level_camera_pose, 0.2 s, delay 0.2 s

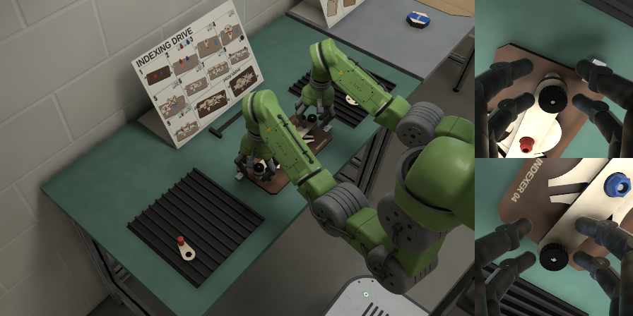R 230 1058 1008, -1 100 0, -100 -1 2, 37, tips 18 -26 147, 18 27 146, -18 27 147, -18 -26 147. L 52 1059 813, 0 100 0, -94 0 33, 37, tips 19 27 147, 18 -26 147, -18 -27 146, -18 27 146. Base. Camera 1114, 0 78 63, 100 0 0
R558765502499600500400499502037t500500500i500500500m500500500r500500500 L513765453500600500406500533037t500500500i500500500m500500500r500500500 B500500500

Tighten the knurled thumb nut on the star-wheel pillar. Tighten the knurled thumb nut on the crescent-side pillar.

R561765503500600500425500434037i500499500 L516765453499600500408499460038
